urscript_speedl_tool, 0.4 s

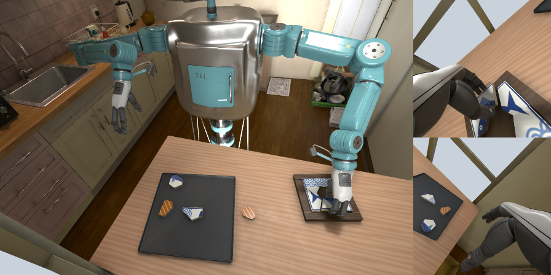R -315 472 576, 0 100 0, -28 0 -96, 96, tips 15 -12 123, 21 106 124, 4 106 125. L 353 708 343, 0 100 -2, 11 2 99, 39, tips 15 -18 125, 21 -72 125, 4 -72 125. Base. Camera 765, -7 71 70, 100 10 0

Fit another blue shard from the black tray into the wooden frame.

speedl(in_tool([0.000, 0.000, 0.000, 0.00, 0.00, 0.00]), a=5) # right
rq_move(0) # right
set_thumb([0.000, 0.000, 0.000]) # right
set_index([0.000, 0.000, 0.000]) # right
set_middle([0.000, 0.000, 0.000]) # right
speedl(in_tool([-0.001, 0.002, 0.003, -0.01, -0.02, -0.01]), a=5) # left
rq_move(191) # left
set_thumb([0.000, 0.000, 0.000]) # left
set_index([0.000, 0.000, 0.000]) # left
set_middle([0.000, 0.000, 0.000]) # left
set_base([0.000, 0.000, 0.000])
